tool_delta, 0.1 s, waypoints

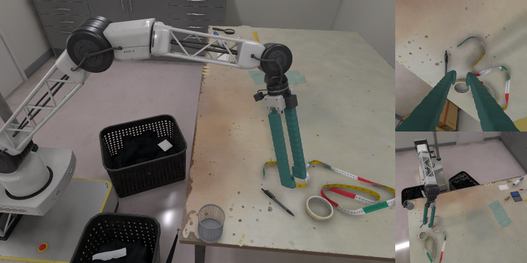R 341 711 543, 29 89 -35, 77 0 64, 36. Camera 1617, 1 68 73, 100 -1 0

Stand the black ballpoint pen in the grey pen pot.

R471444517500500500500
